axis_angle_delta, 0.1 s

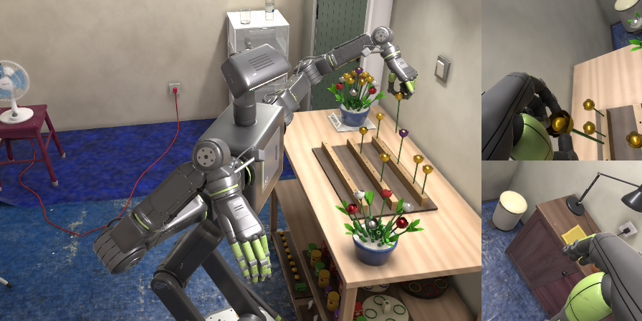R 199 -459 434, -1 -1 -100, 82 -57 0, 96, tips 15 -12 123, 21 106 124, 4 106 125, -13 107 122, -28 104 102. L 404 512 389, 8 0 -100, -82 57 -7, 14, tips 17 -25 106, 17 -66 108, 6 -44 71, -10 -41 64, -21 -39 58. Base. Camera 472 -1177 1149, -31 79 -53, 93 36 -2

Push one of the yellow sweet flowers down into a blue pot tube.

right position: 0.0 0.0 0.0; rotation: 0.95 0.30 0.07 0.1; thumb: 0.0 0.0 0.0
left position: -0.2 -5.5 0.0; rotation: -0.04 -0.17 -0.98 5.7; gripper: 1.3; thumb: 0.0 -0.1 0.0; index: 0.0 0.1 -0.1; middle: 0.0 0.0 0.1; ring: 0.0 0.0 0.0; little: 0.0 0.0 0.0
